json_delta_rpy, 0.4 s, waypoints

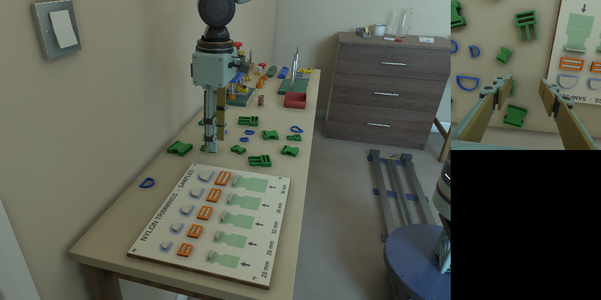R 865 360 69, 1 1 -100, 0 100 1, 63. Camera 606 1147 484, 24 -84 -48, -96 -28 1

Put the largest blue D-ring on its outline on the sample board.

{"arm": {"position": {"x": 22.5, "y": -144.8, "z": -12.7}, "rotation": {"roll": -0.7, "pitch": 0.3, "yaw": 0.0}, "grip": 0.39}}
